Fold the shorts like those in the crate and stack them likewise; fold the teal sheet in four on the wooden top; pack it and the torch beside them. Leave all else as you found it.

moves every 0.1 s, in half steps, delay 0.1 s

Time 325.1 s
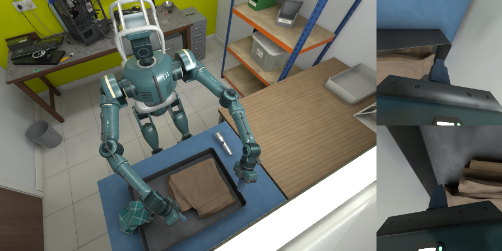C557 R484730269554580475462550578000e402679336 L550724299483579441538450422000e543676405

Re500502500 L500502500
L500502500
hold
hold
hold
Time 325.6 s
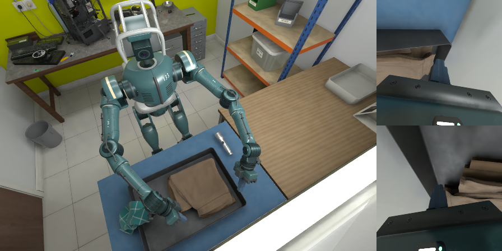C557 R484731268554580475462550578000e402680336 L550724299483579441538450422000e544677405

R531496521498502501500
R560492544499502502500
R575490554497502505500
R572494551
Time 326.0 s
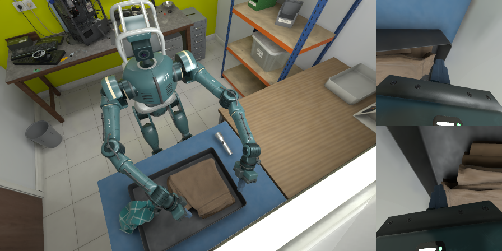C557 R492729274553581474462550578000e404679336 L550724299483579441538450422000e544677405

R567502542499502502500
R561512533
R559518527
R552520525
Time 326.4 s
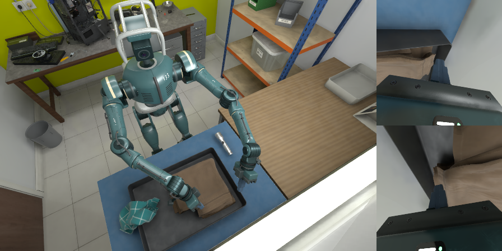C557 R506730283551581472462550578000e414679339 L550724299483579441538450422000e544677405

R532520520
R510522514
R500526508
R498526509
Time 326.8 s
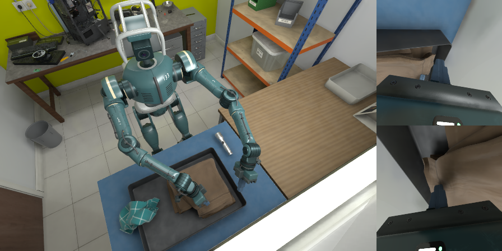C557 R512735287551581472462550578000e421681342 L550724299483579441538450422000e544677405

R499526511
R498524509e496506499
R497524505e498504501
R499520502
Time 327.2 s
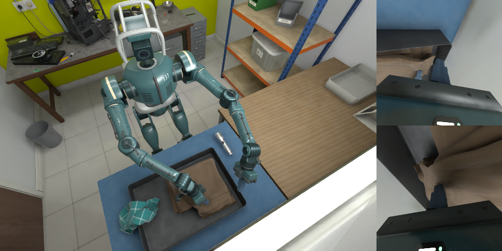C557 R512740288551581472462551578000e420683342 L550724299483579441538450422000e544677405

R497518503
hold
hold
hold
R489492505503500503510
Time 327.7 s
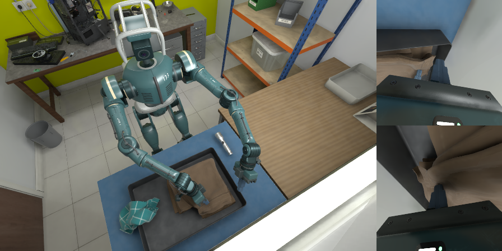C557 R512741288552580471463552577000e419684342 L550724299483579441538450422000e544677405

R481470507503500503511
R481450505
R483446505
R488462503
